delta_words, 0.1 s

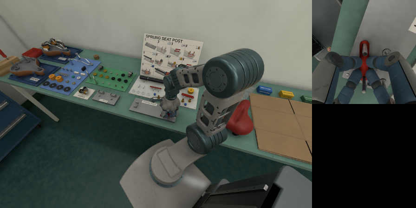R 76 647 426, 0 100 0, 66 0 75, 17, tips 0 -18 157, 19 0 158, 0 18 158, -18 0 157. Camera 1465, 0 79 61, 100 0 0

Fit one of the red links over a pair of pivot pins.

R up 1 tipaway 0 open 5t500498500i501500500m500502499r499500500
